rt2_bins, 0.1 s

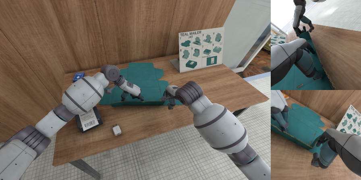R 650 -181 841, 1 0 -100, 100 3 1, 17, tips 24 32 133, 25 84 135, 8 54 93. L 660 39 822, 2 0 -100, -2 100 0, 61, tips 21 -3 153, 21 -113 154, 8 -55 93. Base. Head 2 48. Camera 187 3 1450, 68 3 -74, 4 -100 0

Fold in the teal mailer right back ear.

0 128 128 128 128 128 128 219 128 128 128 128 128 128 128 128 128 128 128 128 128 128 128 126 128 128 128 128 128 128 128 128 128 128 128 128 128 128
